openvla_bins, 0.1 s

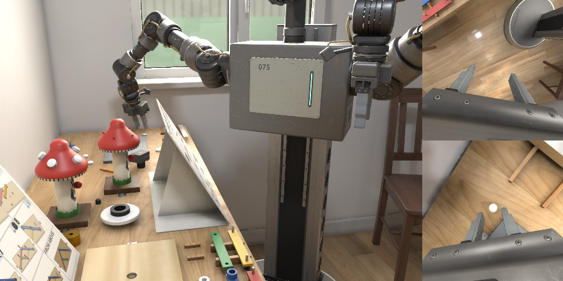R -318 -70 1788, 18 80 57, 88 13 -46, 36. L 322 -48 831, 1 95 30, 46 -27 85, 72. Camera 518, -1 -95 -30

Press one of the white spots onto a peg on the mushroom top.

130 136 133 128 128 128 84 128 128 128 128 128 128 167
